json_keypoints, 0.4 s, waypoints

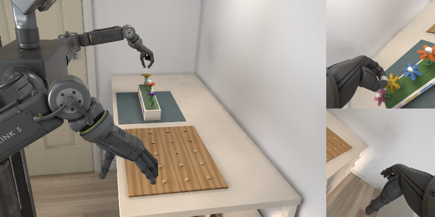R 360 -439 286, 0 0 -100, 100 0 0, 81, tips 13 -10 103, 18 89 104, 3 90 105, -11 90 102, -24 88 86. L 434 592 202, 0 0 -100, -100 -9 0, 9, tips 13 -28 104, 19 -51 105, 6 -49 106, -8 -34 53, -18 -34 48. Base. Camera 376 -924 661, 9 90 -42, 100 -8 4
{"right": {"points": [360.2, -439.5, 406.3, 309.7, -439.5, 286.4, 410.3, -439.4, 286.1], "thumb": [12.5, -10.3, 103.3], "index": [17.8, 89.0, 104.3], "middle": [3.3, 89.6, 105.3], "ring": [-10.6, 89.9, 102.2], "little": [-23.7, 87.8, 85.8]}, "left": {"points": [434.4, 592.0, 321.9, 419.6, 591.2, 201.9, 449.0, 593.7, 201.9], "thumb": [12.8, -27.7, 104.5], "index": [19.5, -50.6, 105.3], "middle": [5.6, -48.9, 105.6], "ring": [-8.0, -34.4, 52.8], "little": [-18.0, -33.6, 47.9]}, "base": [0.0, 0.0, 0.000]}

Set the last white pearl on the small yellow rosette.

{"left": {"points": [435.2, 592.5, 297.5, 421.9, 591.8, 177.5, 448.2, 594.0, 177.5], "thumb": [12.6, -30.1, 104.5], "index": [19.4, -50.4, 105.2], "middle": [5.5, -47.6, 105.4], "ring": [-8.0, -34.4, 52.7], "little": [-17.9, -33.6, 47.8]}}
